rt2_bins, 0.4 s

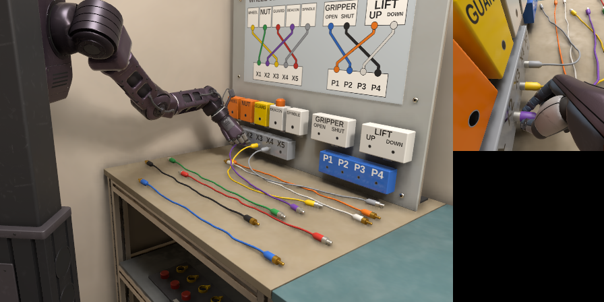R 570 -461 62, 57 -42 -70, -80 -48 -36, 1, tips 7 31 103, 13 51 106, 6 38 53, -8 36 46, -19 35 42. Base. Camera -761 -495 408, 96 7 -28, 8 -100 1

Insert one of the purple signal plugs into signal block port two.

0 122 130 126 128 128 128 255 128 128 128 128 128 128 128 128 128 128 128 128 128 128 128 128 128 128
